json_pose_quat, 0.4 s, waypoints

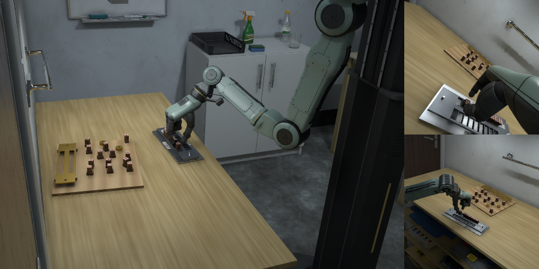R 469 -299 55, 6 1 -100, 99 10 6, 11, tips 20 35 148, 21 77 150, 8 54 77, -13 50 71. Base. Camera 795 1110 774, -26 -86 -43, -96 26 4
{"arm": {"position": [0.469, -0.299, 0.055], "rotation": [0.021, 0.672, 0.740, 0.023], "gripper": 0.011, "thumb": [0.020, 0.035, 0.148], "index": [0.021, 0.077, 0.150], "middle": [0.008, 0.054, 0.077], "ring": [-0.013, 0.050, 0.071]}, "base": [0.000, 0.000, 0.000]}

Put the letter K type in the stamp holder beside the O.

{"arm": {"position": [0.525, -0.297, 0.073], "rotation": [0.023, 0.778, 0.628, 0.020], "thumb": [0.020, 0.035, 0.149], "index": [0.020, 0.077, 0.150], "middle": [0.008, 0.052, 0.086], "ring": [-0.013, 0.048, 0.079]}}
